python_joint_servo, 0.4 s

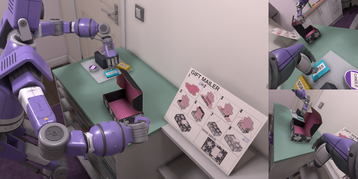R joints 53 80 -37 87 129 -57 -73, 464 -383 908, 11 17 -98, 52 83 20, 46, tips 15 16 124, 21 78 125, 4 77 126, -13 77 122. L joints 82 52 -59 83 103 -74 -67, 509 217 872, 0 0 -100, -3 100 0, 23, tips 15 -30 124, 21 -65 125, 4 -70 125, -12 -69 122. Torso joints 423. Base. Camera 152 -1115 1817, 28 72 -64, 93 -36 1
right.servo_j([0.920, 1.403, -0.638, 1.524, 2.250, -0.992, -1.278])
right.gripper.move(0.046)
right.move_thumb(0.015, 0.016, 0.124)
right.move_index(0.021, 0.078, 0.125)
right.move_middle(0.004, 0.077, 0.126)
right.move_ring(-0.013, 0.077, 0.122)
left.servo_j([1.427, 0.907, -1.025, 1.456, 1.799, -1.286, -1.175])
left.gripper.move(0.023)
left.move_thumb(0.015, -0.030, 0.124)
left.move_index(0.021, -0.065, 0.125)
left.move_middle(0.004, -0.070, 0.125)
left.move_ring(-0.012, -0.069, 0.122)
torso.move(0.423)
base.move(0.000, 0.000, 0.000)

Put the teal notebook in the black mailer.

right.move_index(0.021, 0.077, 0.126)
right.move_middle(0.004, 0.078, 0.126)
left.gripper.move(0.010)
left.move_thumb(0.015, -0.036, 0.124)
left.move_index(0.021, -0.057, 0.125)
left.move_middle(0.004, -0.062, 0.125)
left.move_ring(-0.012, -0.061, 0.122)
